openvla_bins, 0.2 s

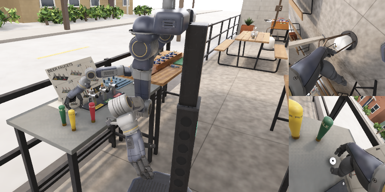R -436 71 1320, -3 91 42, -94 12 -31, 48, tips 15 15 124, 24 79 125, 6 79 125, -10 40 66, -21 40 60. L 19 241 781, 67 55 50, 23 -80 56, 96, tips 15 12 123, 21 -106 124, 4 -106 125, -13 -107 122, -28 -104 102. Base. Camera 682, 3 -91 -42

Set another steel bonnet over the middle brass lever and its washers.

127 131 128 127 125 125 129 128 128 128 128 128 128 128 128 128 128 128 128 128 128 128 128 128 128 128 128 128 255 128 128 128 128 128 128 128 128 128 128 128 128 128 128 128 128 128 128
